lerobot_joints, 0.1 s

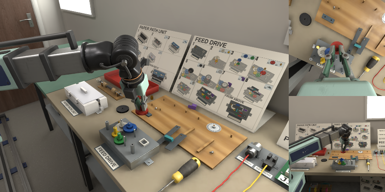R joints 43 97 71 74 20 -90 109, 559 -371 134, 31 17 -94, 48 -88 0, 11. Torso joints 634. Base. Camera 203 -847 512, 54 68 -50, 77 -63 -4
{"j1.pos": 43.1, "j2.pos": 96.9, "j3.pos": 70.9, "j4.pos": 73.7, "j5.pos": 19.6, "j6.pos": -90.1, "j7.pos": 109.5, "grip.pos": 11, "t1.pos": 634.1, "forward.pos": 0.0, "left.pos": 0.0, "turn_left.pos": 0.0}

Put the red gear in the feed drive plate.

{"j1.pos": 49.2, "j2.pos": 97.1, "j3.pos": 62.7, "j4.pos": 65.3, "j5.pos": 20.7, "j6.pos": -94.7, "j7.pos": 97.3, "grip.pos": 7, "t1.pos": 634.1, "forward.pos": 0.0, "left.pos": 0.1, "turn_left.pos": 0.0}
